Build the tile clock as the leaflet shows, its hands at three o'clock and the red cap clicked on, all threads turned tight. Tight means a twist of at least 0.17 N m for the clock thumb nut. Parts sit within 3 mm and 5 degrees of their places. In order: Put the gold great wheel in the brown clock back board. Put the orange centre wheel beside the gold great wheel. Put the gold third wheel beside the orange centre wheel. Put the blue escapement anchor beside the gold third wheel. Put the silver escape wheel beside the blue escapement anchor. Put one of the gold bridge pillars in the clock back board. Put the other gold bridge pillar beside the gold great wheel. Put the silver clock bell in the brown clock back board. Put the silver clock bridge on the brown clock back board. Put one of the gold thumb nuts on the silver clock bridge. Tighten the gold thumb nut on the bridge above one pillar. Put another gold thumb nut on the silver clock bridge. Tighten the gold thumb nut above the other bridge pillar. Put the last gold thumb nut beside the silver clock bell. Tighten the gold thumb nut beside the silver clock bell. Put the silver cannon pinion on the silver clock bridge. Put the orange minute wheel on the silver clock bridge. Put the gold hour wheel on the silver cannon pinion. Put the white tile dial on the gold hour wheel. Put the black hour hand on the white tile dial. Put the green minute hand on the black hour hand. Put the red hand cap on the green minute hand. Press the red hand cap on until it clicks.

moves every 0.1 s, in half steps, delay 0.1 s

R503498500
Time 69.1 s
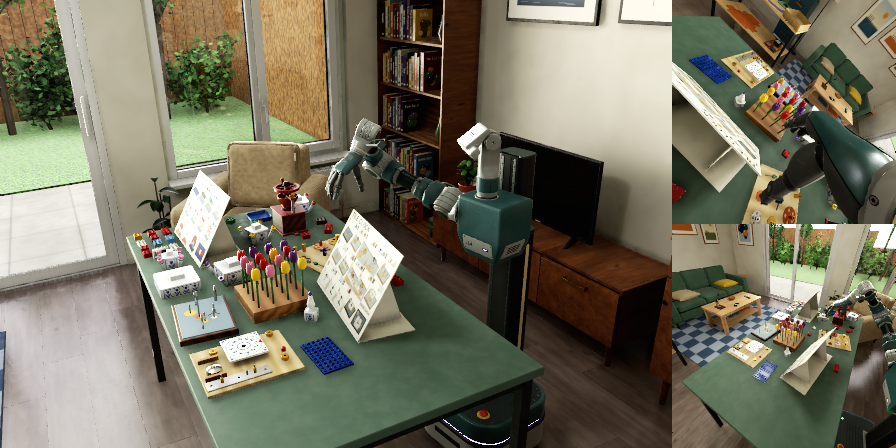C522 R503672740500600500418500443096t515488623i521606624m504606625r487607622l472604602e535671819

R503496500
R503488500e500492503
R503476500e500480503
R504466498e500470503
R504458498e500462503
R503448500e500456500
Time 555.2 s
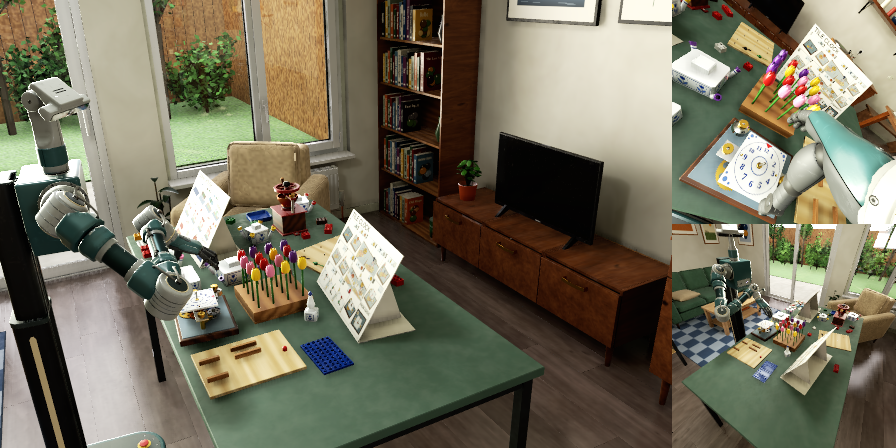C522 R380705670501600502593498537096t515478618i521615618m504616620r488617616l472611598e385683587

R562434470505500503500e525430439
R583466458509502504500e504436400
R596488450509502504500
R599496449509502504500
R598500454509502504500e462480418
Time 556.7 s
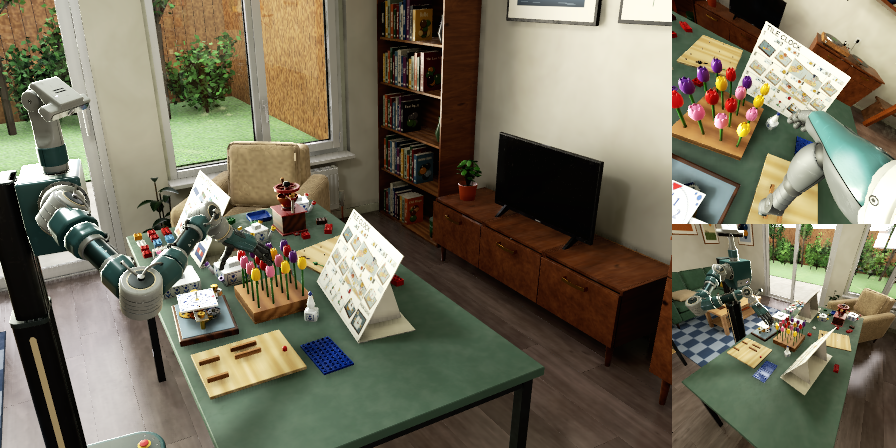C522 R424694649494599516594500535096t515478618i521616618m504616620r488617616l472611598e380664554

Ri499499501m500497500r500499500
Rt500502502i498496503m500475501r500486503l499502498
Rt500506504i496493504m501444486r500450497l501474509
Rt500510505i495492504m502439465r501431473l505441499
Rt500507503i496494502m502458459r502445449l507433469
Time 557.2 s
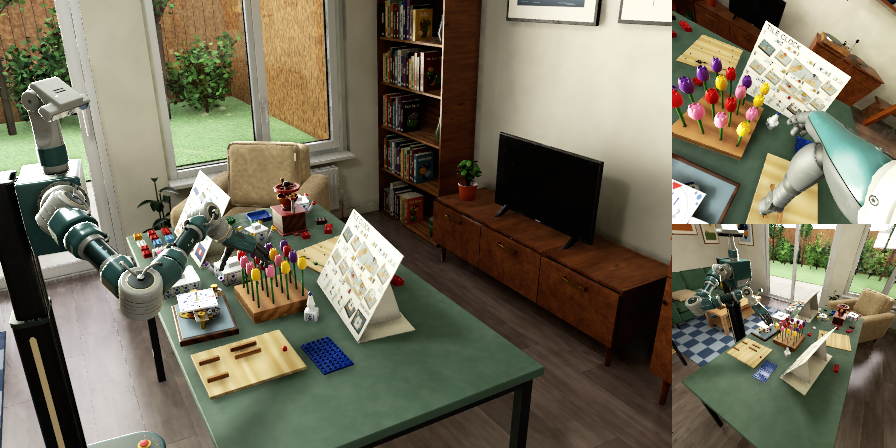C522 R424694648494599516594500535096t515480620i519612621m504585619r487594619l472604602e380664554

Ri498496501m501484473r502476456l505459456
Rr501495481l501488467
Rt500501500m500499494r501500498l500499489
Rr500500498l501500498
Rr500500498l501500498 B500501500
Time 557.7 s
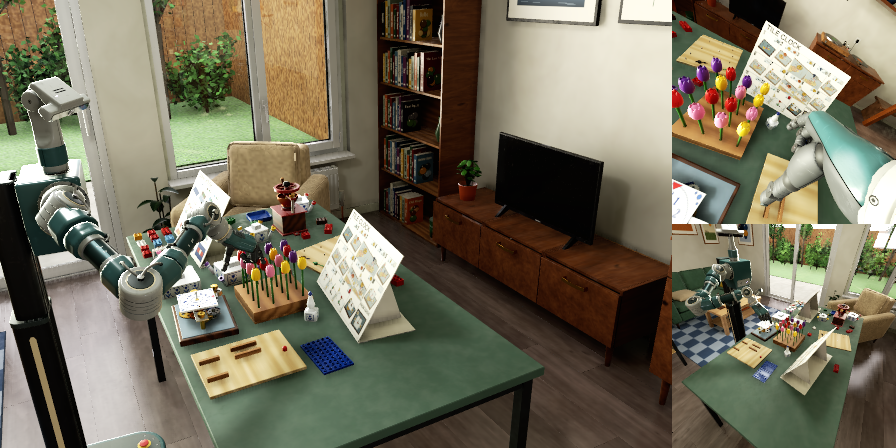C522 R424694648494599516594500535072t515487623i515605623m506543577r490540570l478538563e380664554

Rr500500497l500501497 B501505501
Rl500501497 B503512502
B506522503
R498498506500500500500 B509531503
B511540504
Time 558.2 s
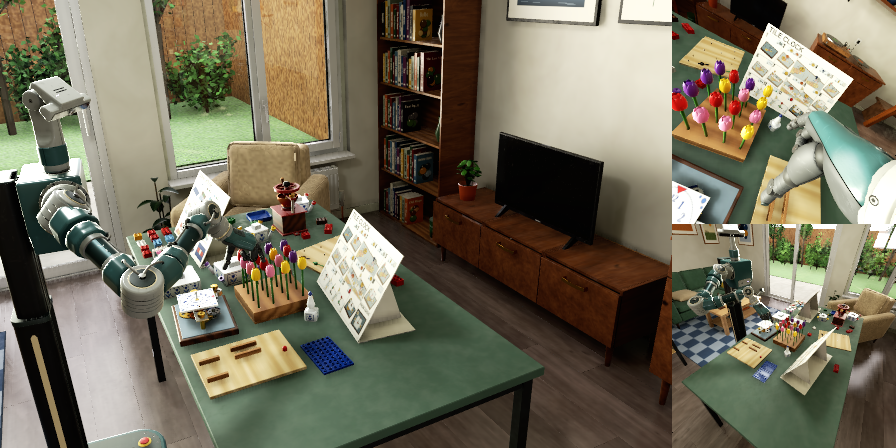C522 R424694653494599516594500535071t515488623i515605623m506543575r490540567l479539560e380664559

B513547506
B514553507
B515559507
R497500500 B517563507
B518567508
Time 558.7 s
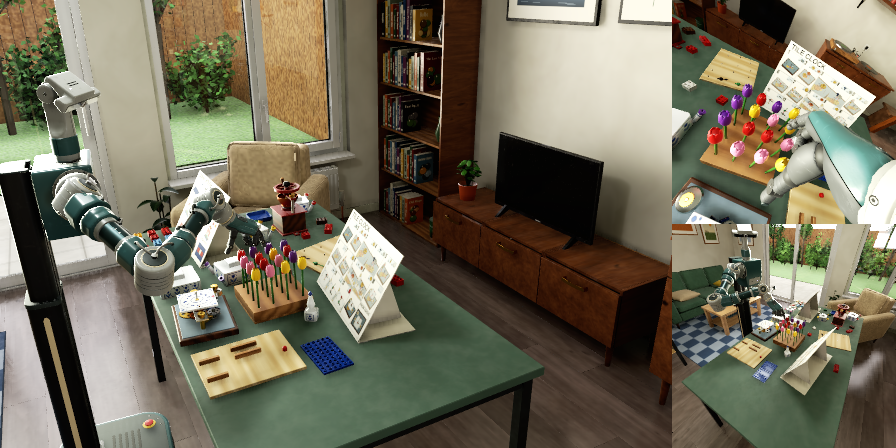C522 R421694682493598516593500537071t515488623i515605623m506543575r490540566l479539560e379664587

B518569509
B518570509
B518570508
B518569508
B518567508
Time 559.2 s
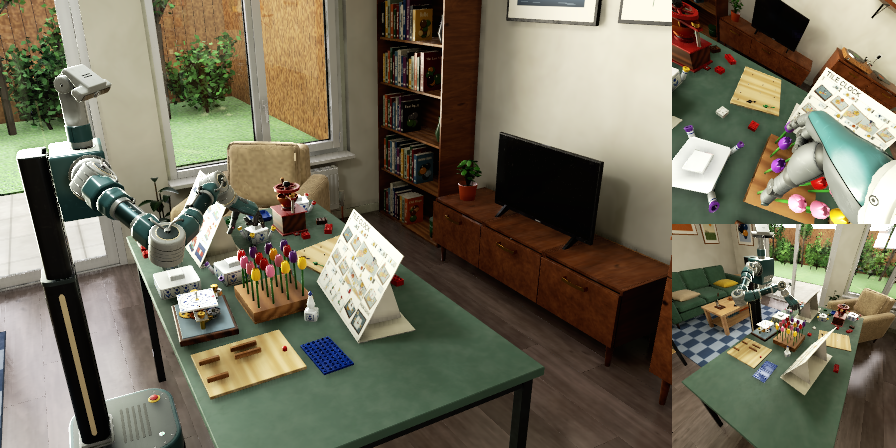C522 R416694723493599516592500540071t515488623i515605623m506543575r490540566l479539560e376664626

B517563508
B516558507
B514551506
B512545505
B510537504
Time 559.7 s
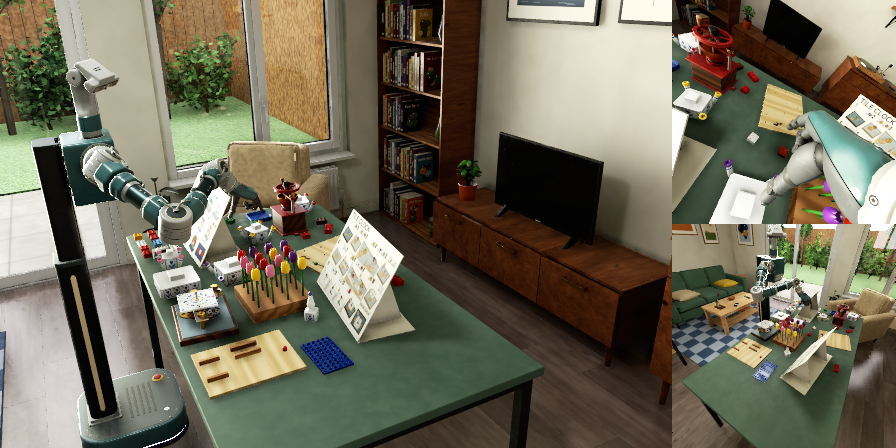C522 R410694759493599515591500542071t515488623i515605623m506543575r490540566l479539560e373664661

B508529504
B505520503
B503512502
hold
hold
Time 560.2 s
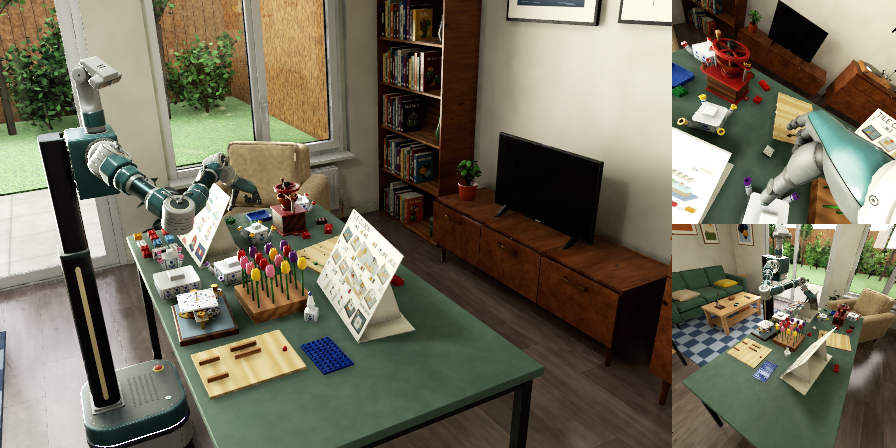C522 R407694775492599515590500543071t515488623i515605623m506543575r490540566l479539560e371664676

hold
hold
hold
hold
hold
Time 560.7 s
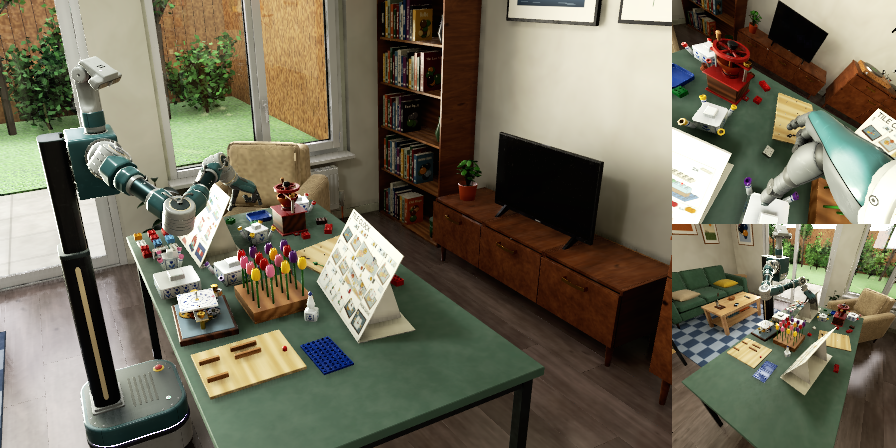C522 R407694775492598516590500543071t515488623i515605623m506543575r490540566l479539560e371664677

hold
hold
hold
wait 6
R499488502
R503476502t500506502i500491502
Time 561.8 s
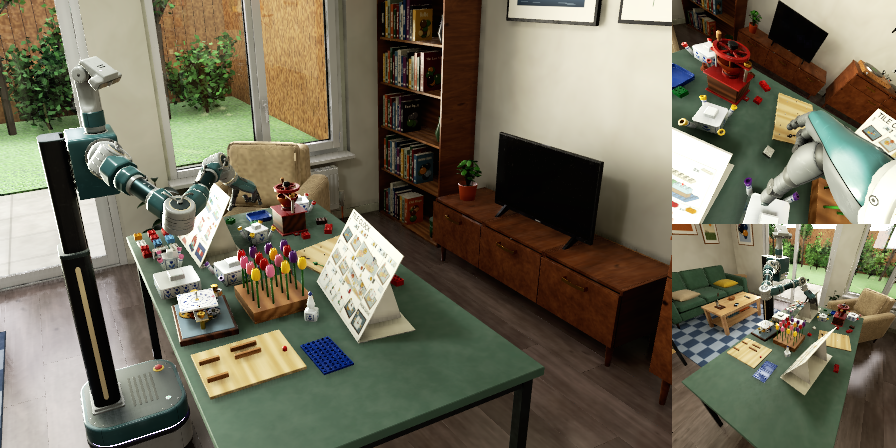C522 R407694775492598515590500543071t515488623i515605623m506543575r490540566l479539560e371664677

R525464503500496500500t500512502i500485502
R550460501500494500500t500514501i500483495
R583472499501490498500i500487490
R604490501501488498500i501489483
R614498501500486500500i501490488
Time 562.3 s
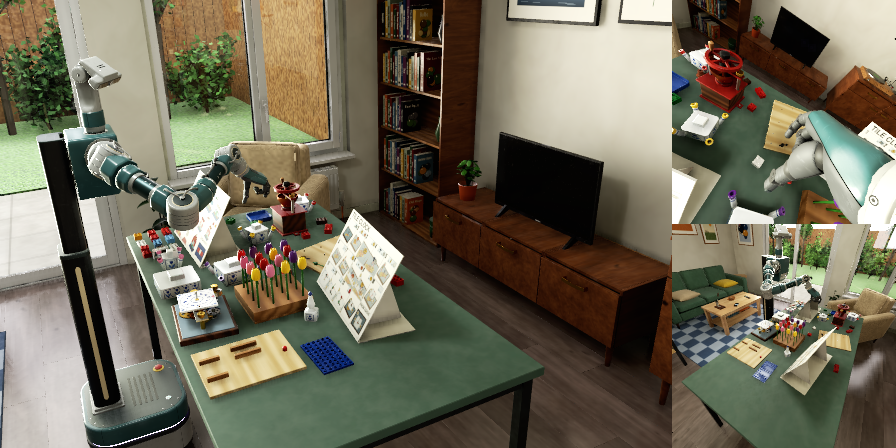C522 R420686775491598515588500548044t515504627i515583617m506543575r490540566l479539560e374661680

R615498499498486499500t500500497i501490494
R613500498500488497500t500505493i501490499
R610504499501488498500t501511485i501495500
R603524499501488498500t501511484i501496500
R590550500500490497500t501509489
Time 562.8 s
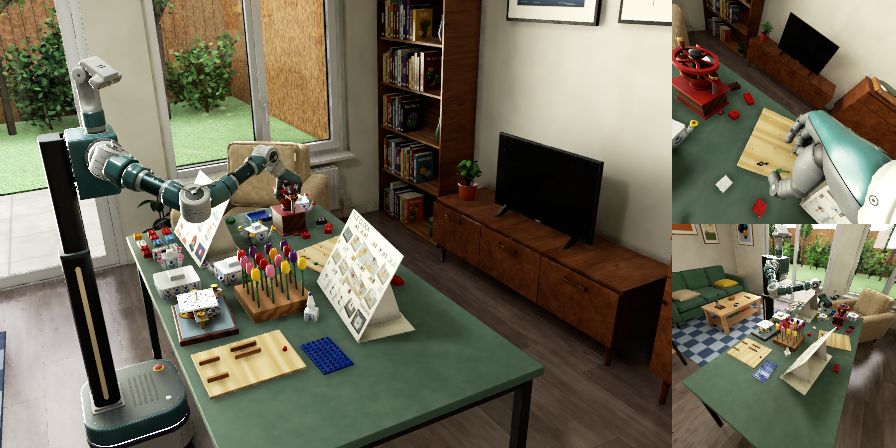C522 R450687774489598514581501559028t516513614i517569608m506543575r490540566l479539560e381660692

R556584500500494497500t501509496i500499500
R524604500t501505499
R503616500t500503500e488540514
R498616499t500502500e487538515
R496616499t500500499i500498499
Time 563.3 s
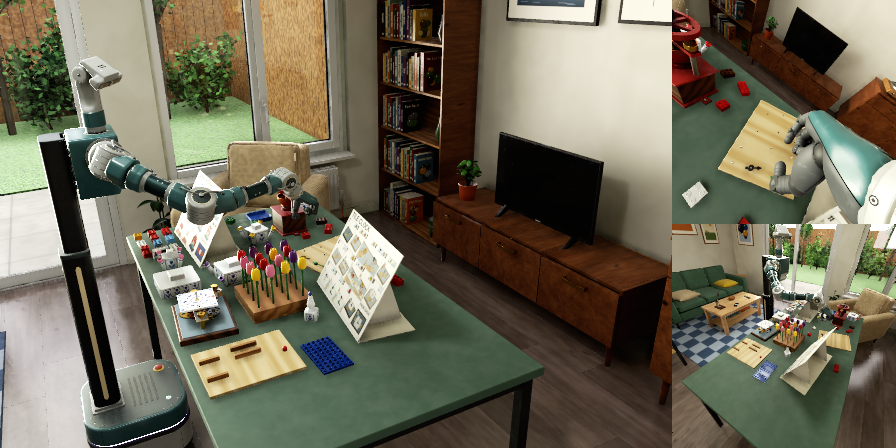C522 R461711774489598514578500562018t517523607i517568608m506543575r490540566l479539560e382666702

R494614501t500504498i500495498m500500498r500501498l500500499
R494602501t500501500i500499500m500501500r500500499l500501500
R497586500t500504499i500498499m500500499r500500499l500500499
R497558500t500501501i499503501m500500501r500500501l500500501
R494536501
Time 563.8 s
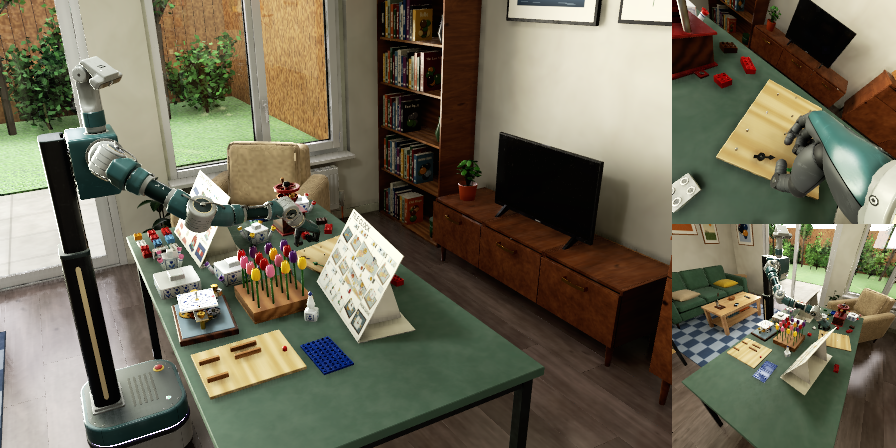C522 R461737774489598514578500562013t517527606i518565607m506543573r490540565l479539559e379676709

R497514500
hold
hold
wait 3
R496496499
hold
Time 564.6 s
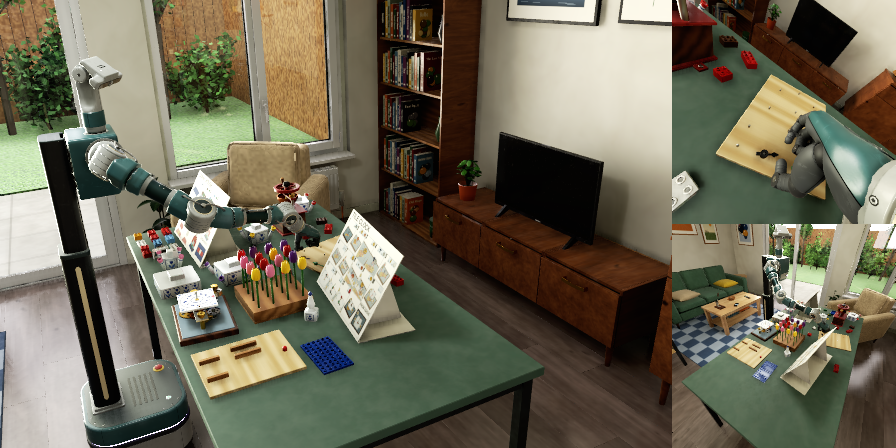C522 R461741774489598514579500562014t517527607i517568608m506543574r490540566l478539560e378677711

R496496499
hold
hold
R497498500
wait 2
R495506504
R492518509
R487536515
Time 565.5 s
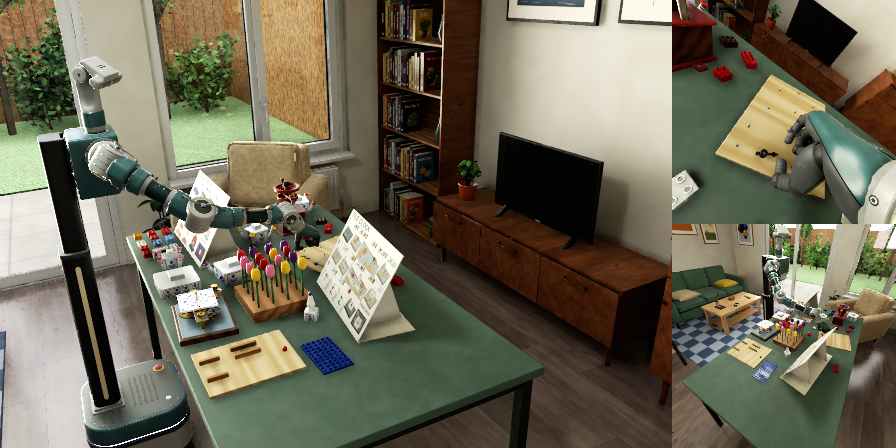C522 R461741774489598514579500562014t517527607i517568608m506543574r490540566l478539560e378677711

R485548519
R485546519498502499500
R488534514
R493522507
R494516501
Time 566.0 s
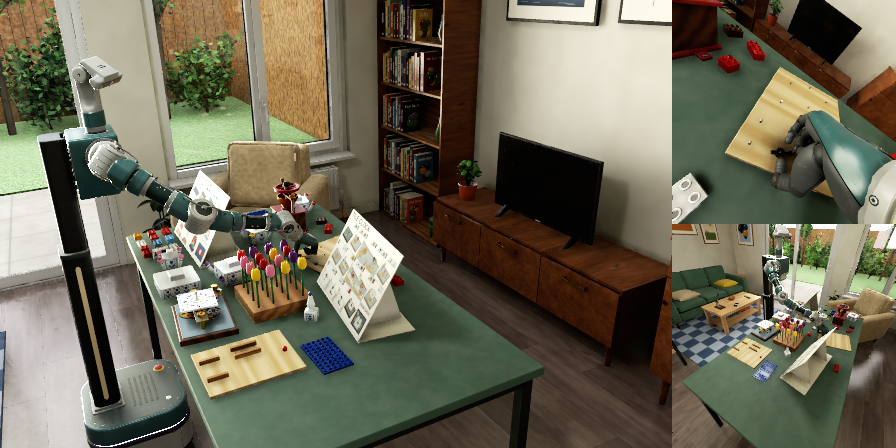C522 R459751778489599513579500561014t517527607i517568608m506543574r490540566l478539560e376681717

R496508499
hold
hold
Rt500499500
hold
Ri500499500
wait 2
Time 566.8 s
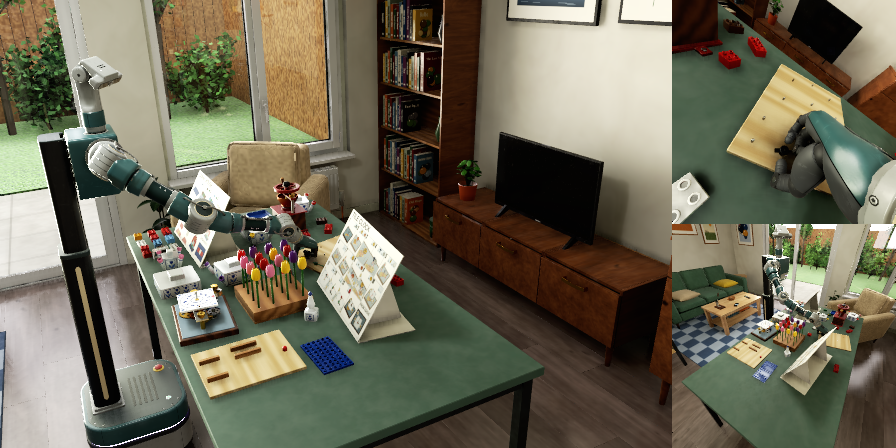C522 R459754778490599514579500561014t517526606i517567608m506543574r490540566l478539560e376682719

R494498501
R496496502t500502500i500497500
R496496502t501505500i501495500
Ri501495500
Rt500503500i500495500
Rt500502500i500495500
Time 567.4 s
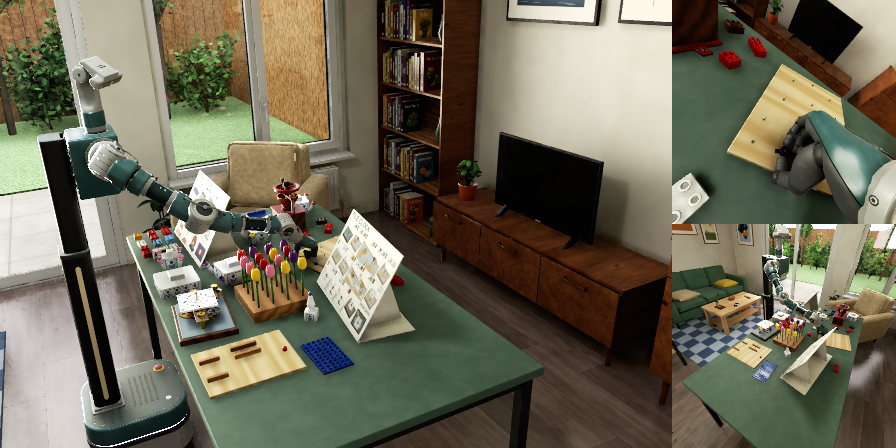C522 R459754779489599513579500561008t518530606i518563608m506543574r490540566l478539560e376681719

Ri501495500
Rt500502500i501495500
Rt500503500i500500499
Rt500499500i500499499
Rt500502499i500496498m500500498r500500498l501500498
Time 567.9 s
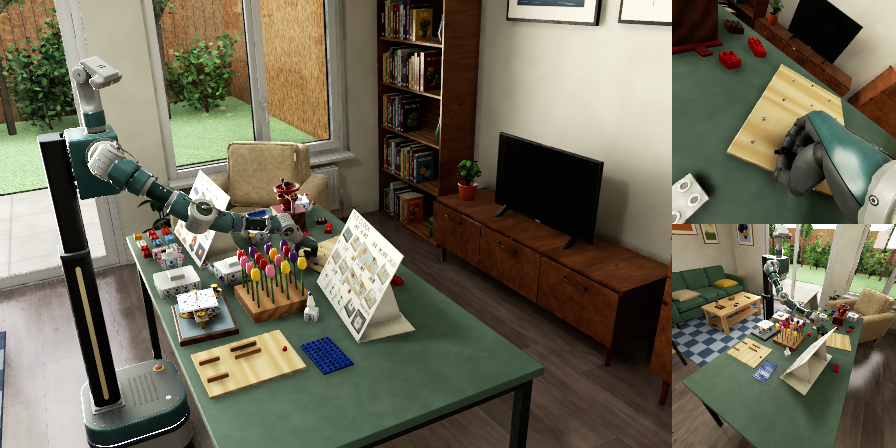C522 R459753779489599513579500561003t518533607i518559608m506543574r490540566l478539560e376681719

Rm500500497r500500497l501500497
Rm500500497r500500497
Rm500500497r500500497l500500497
Rm500500497r500500497
Rm500500497l500500498
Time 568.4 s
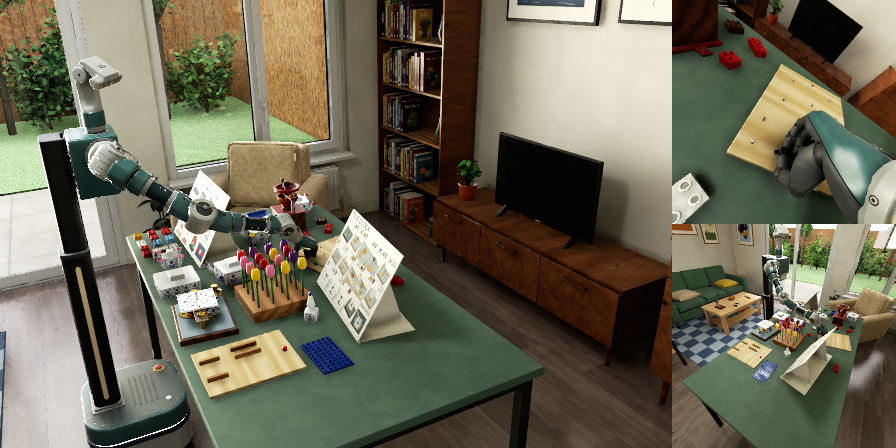C522 R459753779490599513579500561003t518533606i518558608m506543570r490540562l479539556e376681719

R496496499m500500497r500501498l500501498
R496488499
R496476499
R497454500
R496434502e512478469
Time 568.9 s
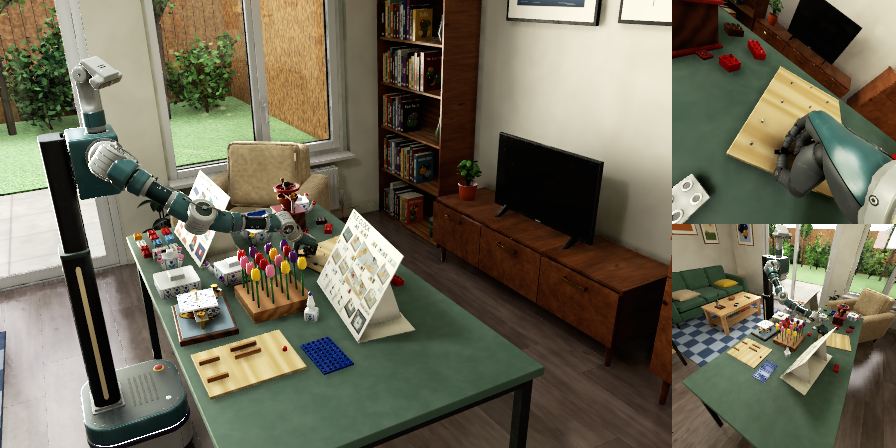C522 R458750778490599513579500561003t518533606i518558608m506543567r490541560l479540554e376681717

R496412502e515470461
R496398502502500501500e516466463
R497392500
R499390502
R498392503
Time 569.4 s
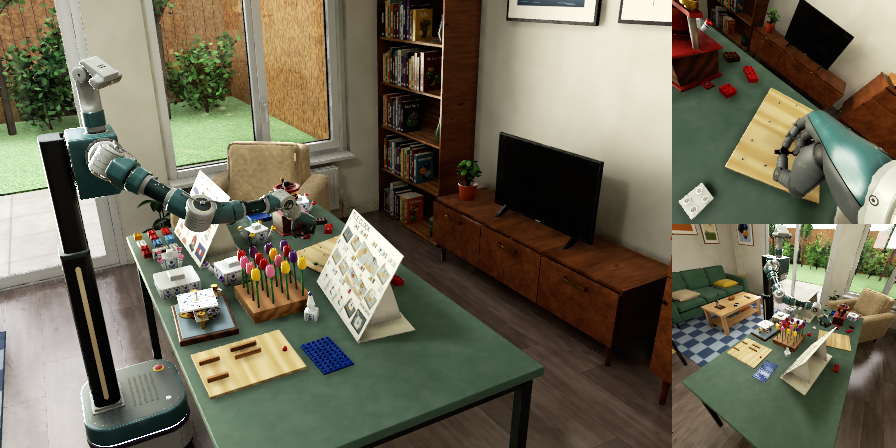C522 R458727778490598514579500561003t518533606i518558608m506543567r490541560l479540554e379674707

R498394503
R497408500
R497422500
R497446500
R497466500
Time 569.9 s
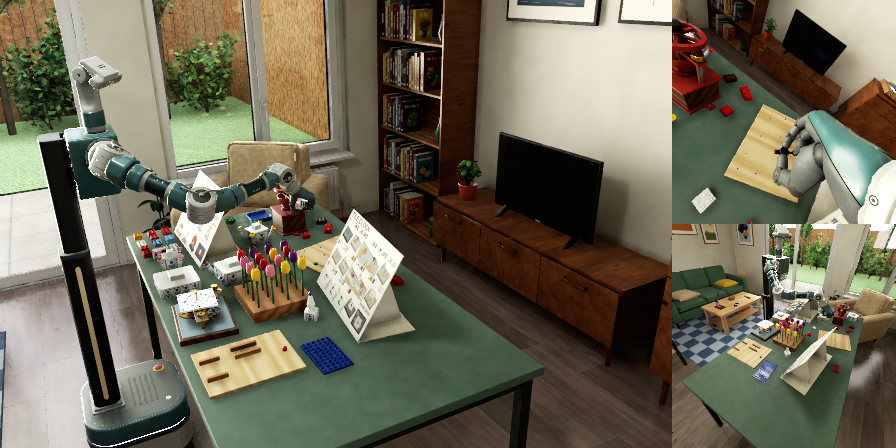C522 R458703778489598514579500561003t518533606i518558608m506543567r490541560l479540554e382666703

R496484502
hold
hold
R497500500
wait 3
R496500502
hold
hold
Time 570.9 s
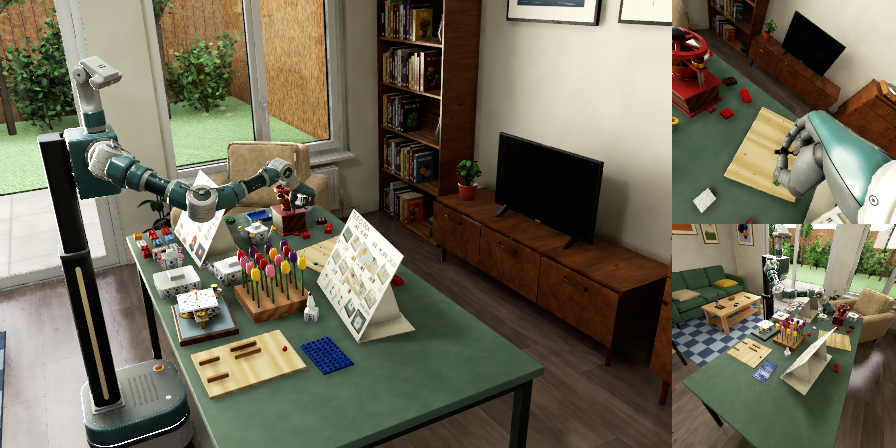C522 R458701779489598514579500561003t518533606i518558608m506543567r490541560l479540554e383664703

hold
B499498497
B496495488
B491490474
R496498495 B486485460
B481480448
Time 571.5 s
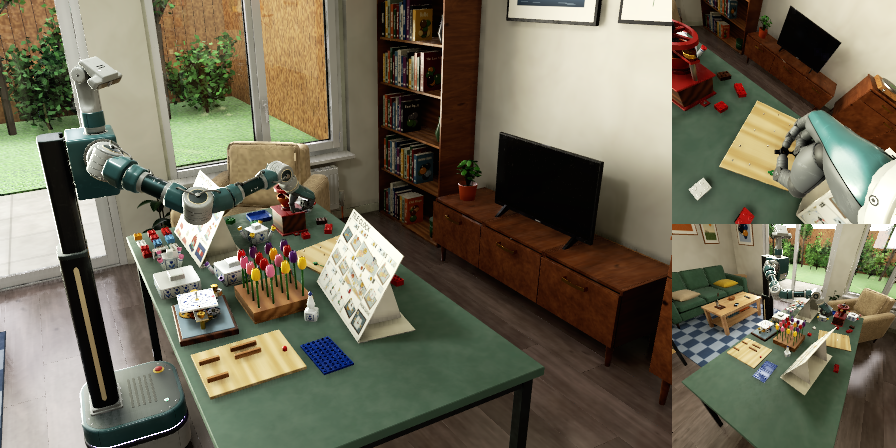C522 R459701767490598514582500557003t518533606i518558608m506543567r490541560l479540554e381664697

B477476438
B474474430
B472472425
B471472422
B471472421
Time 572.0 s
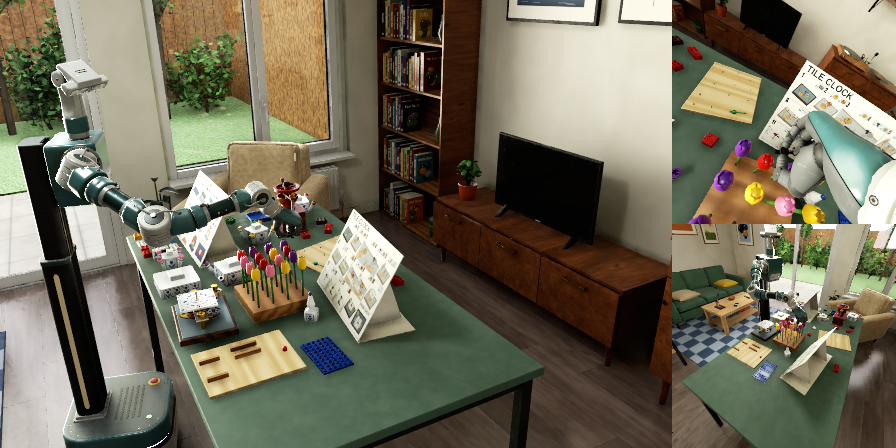C522 R450701705494598516593500536003t518533606i518558608m506543567r490541560l479540554e359664658

B471472423
B473474428
B476476436
B480480445
B485484456
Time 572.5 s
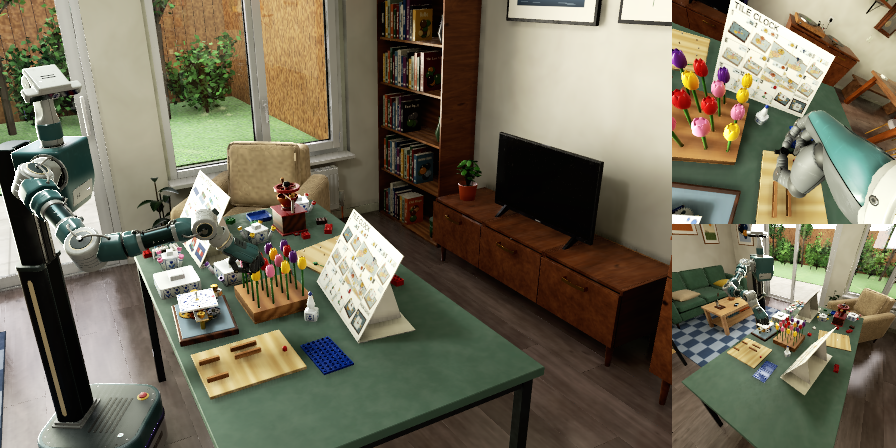C522 R424701643498598518599500511003t518533606i518558608m506543567r490541560l479540554e323664621

B489489468
B494493482
hold
hold
hold
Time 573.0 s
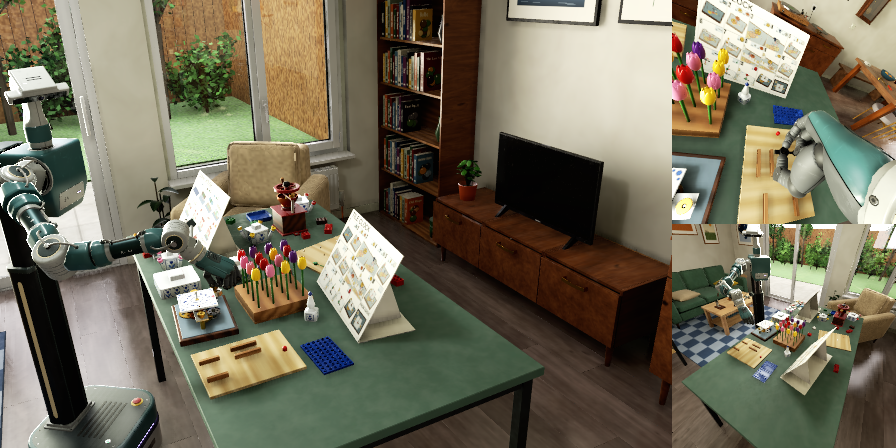C522 R413701626500598518600500503003t518533606i518558608m506543567r490541560l479540554e307664610

hold
hold
hold
hold
hold
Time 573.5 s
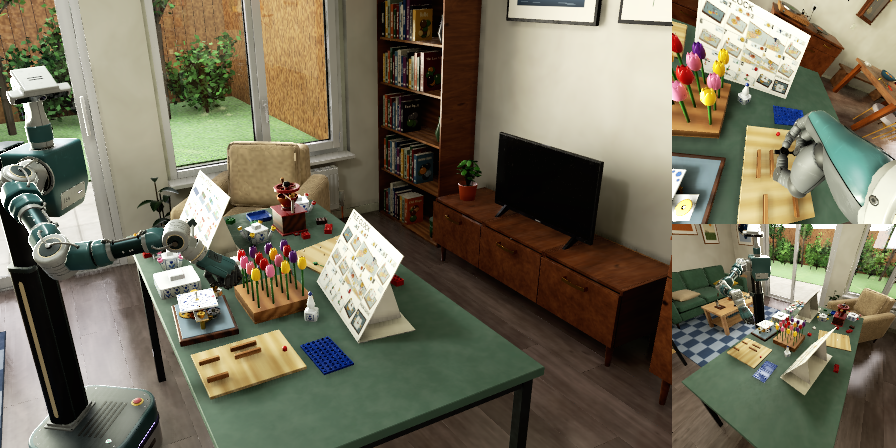C522 R413701626500598518600500503003t518533606i518558608m506543567r490541560l479540554e307664610

Rt500502498m500501500r499501499
hold
hold
R498488503
R495476507
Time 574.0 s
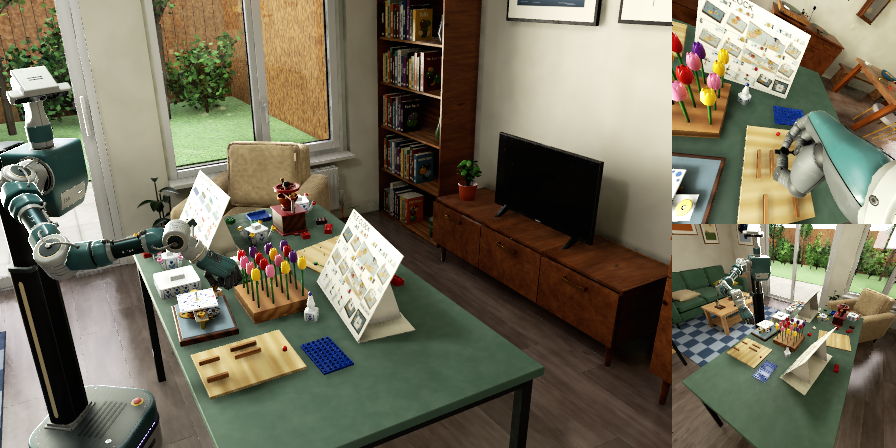C522 R413701627499598518600500503003t518534606i518558608m506544567r490542559l478540554e307664610

R482464522
R466460542500502500500
R446470567
R432486584500504500500
R426498592500504500500
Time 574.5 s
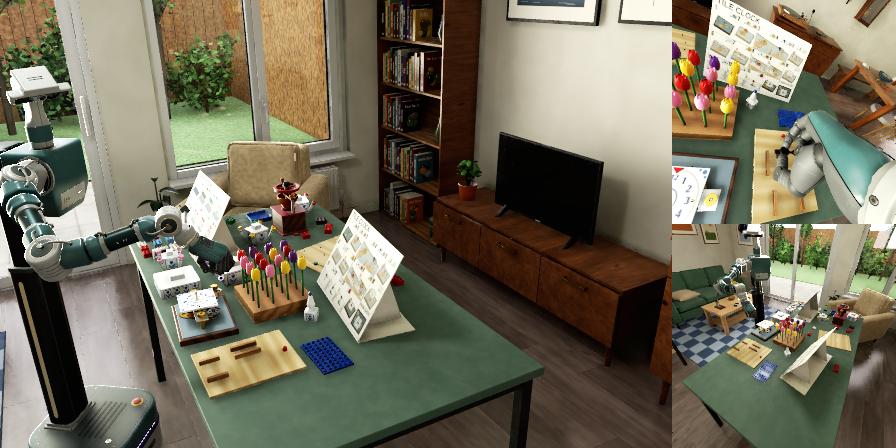C522 R405693636500598517600500501003t518534606i518558608m506544567r490542559l478540554e304663606

R427498595500504500500
R427500595500504500500
R428504593
R432522587500502500500e488520504
R440546575500504500500e487528508
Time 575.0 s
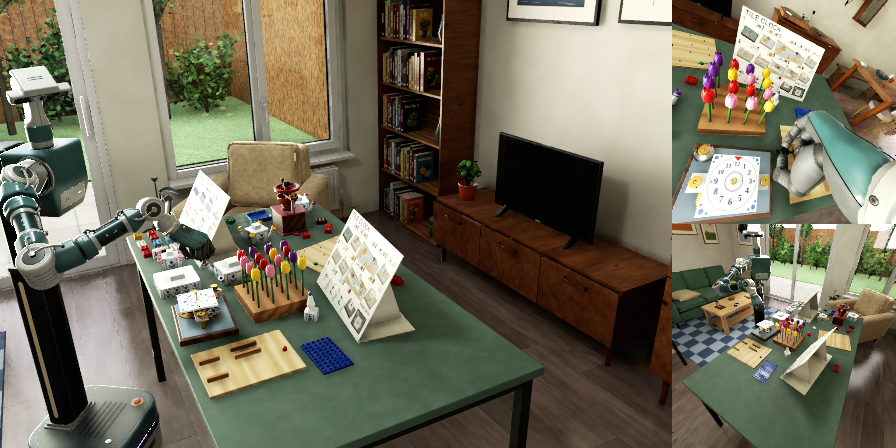C522 R387694660502599517600499497003t518534606i518558608m506544567r490542559l478540554e297668604

R459580552e482538512
R479600527e476540510
R493602510
R496588502
R496564502
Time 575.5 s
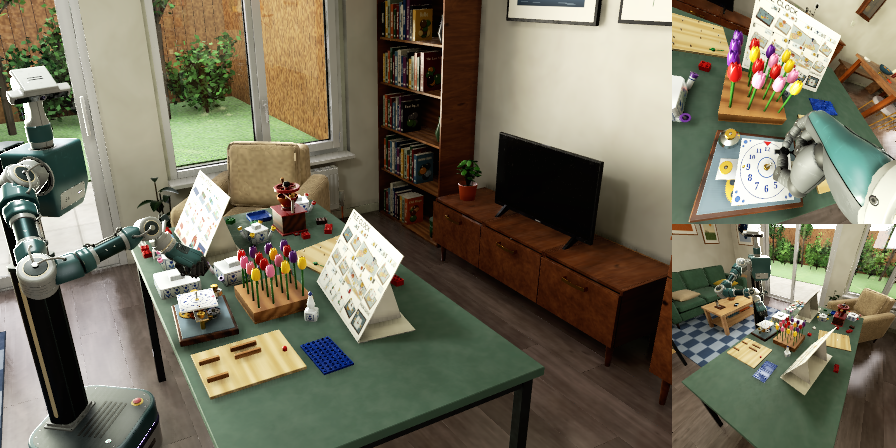C522 R380716669502599517600499496003t518534606i518558608m506544567r490542559l478540554e292677607

R498540503
R499518502
R499504502
hold
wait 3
R500498503
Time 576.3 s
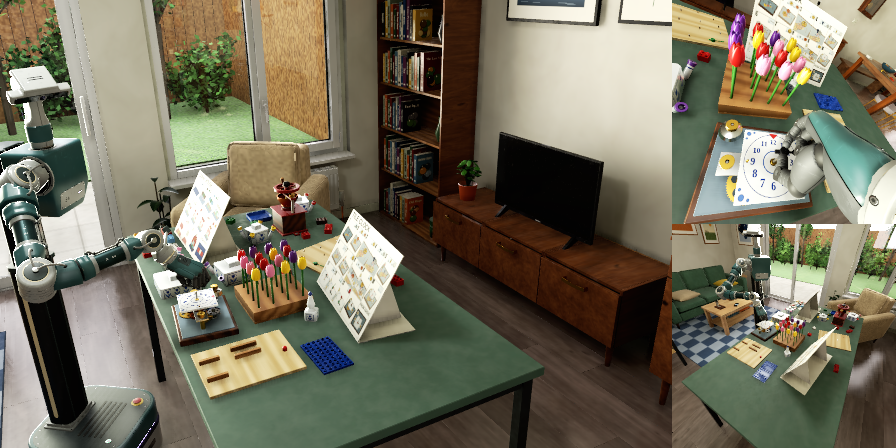C522 R380723669502599517600499496003t518534606i518558608m506544567r490542559l478540554e290681608

hold
hold
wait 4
R496504502500502500500
R496510499
R494516498499504502500
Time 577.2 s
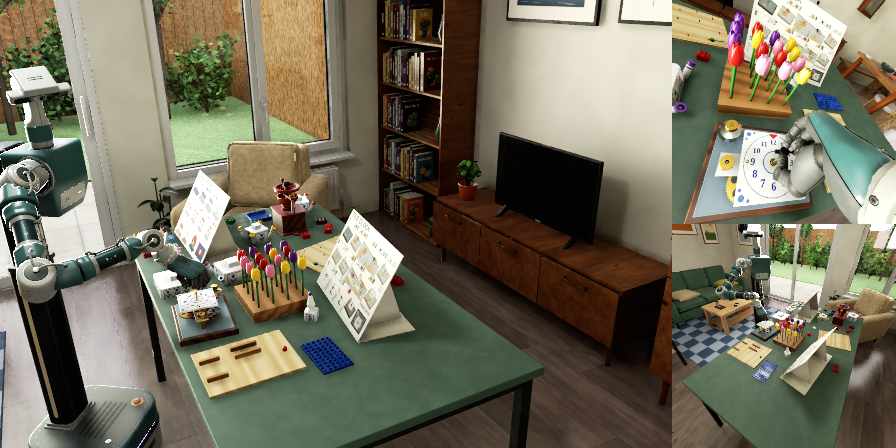C522 R380724669502599517600499495003t518534606i518558608m506544567r490542559l478540554e290681609

R494518498499504502500
R494518501
R496514502500502500500
hold
hold
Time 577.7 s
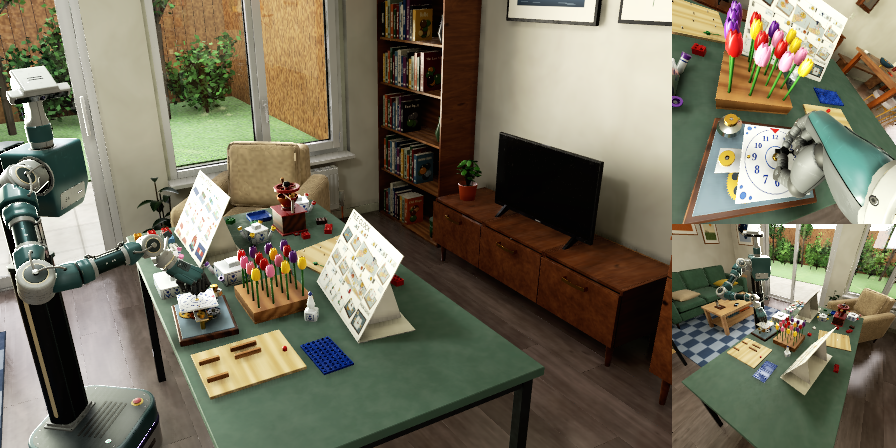C522 R379728668502599516600500492003t518534606i518559608m506544567r490542559l478540554e289683609

R499500502
hold
hold
R498502503t499501500i501495498
R498504503
hold
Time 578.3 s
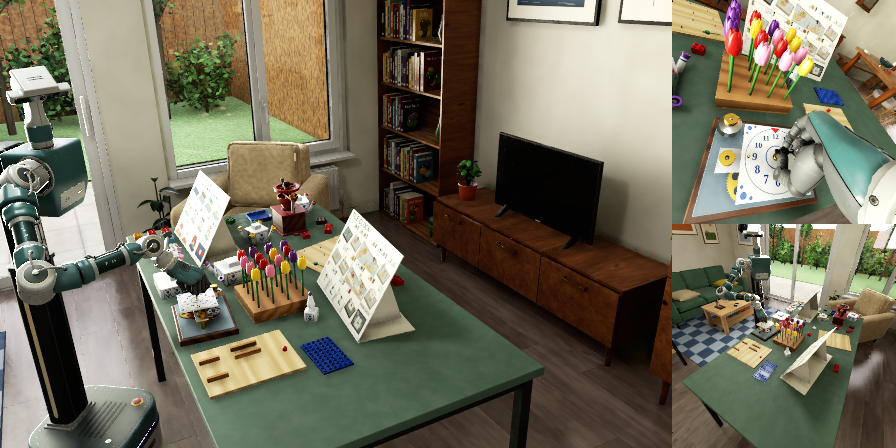C522 R379729668502599516600500492003t518534606i518559608m506544567r490542559l478540554e289683609

hold
hold
hold
R497506500
R497512500
R497518500
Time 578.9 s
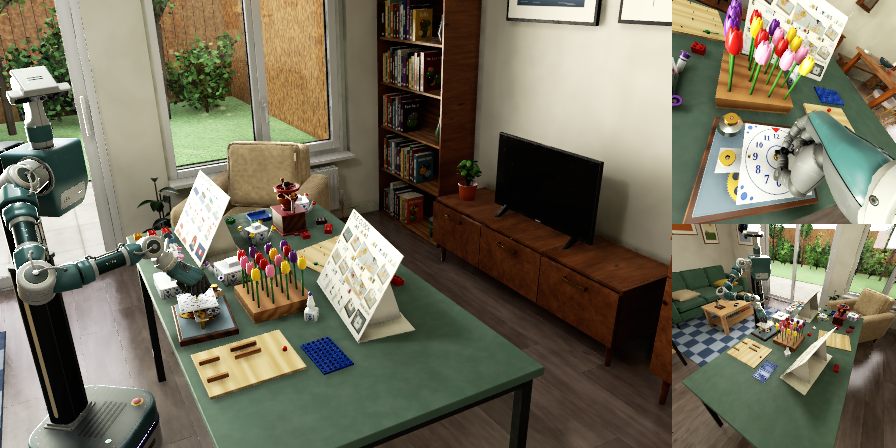C522 R379729668502599516600500492003t517533606i518558609m506544567r490542559l478540554e289683610

R499522502
R499518502
R498512503
hold
hold
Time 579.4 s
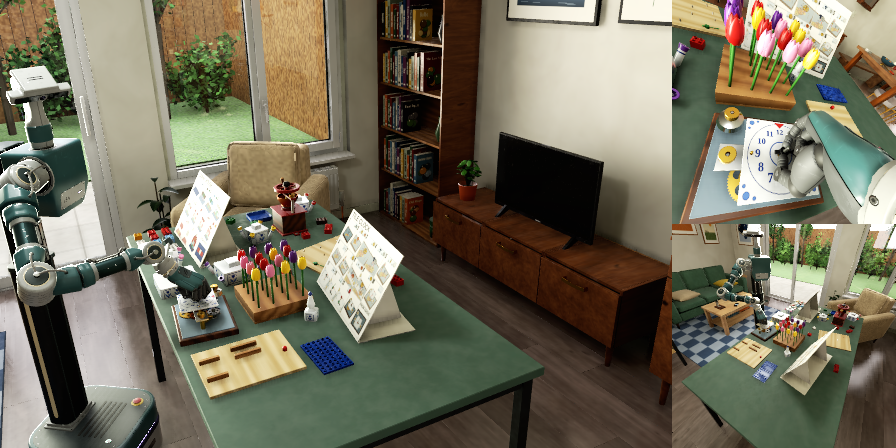C522 R379734668502599516600500492003t517533606i518558609m506544567r490542559l478540554e288685611

R497502500
hold
Rt500501499i500497498
Ri500499500
Rt500499500i500501500
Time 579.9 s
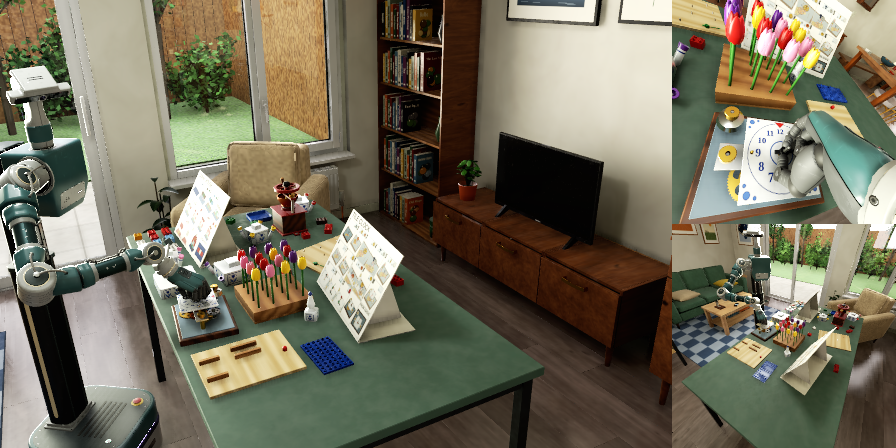C522 R379734668502599516600500493003t517533606i518558608m506544567r490542559l478540554e288685611

R499500502t500498500i500501500
Rt500497501i500502500
Rt500497500i500502500
Rt499495500i499506500m500500501r500500501l500500501
Rt500498500i499505499m500499504r500500502l500499502
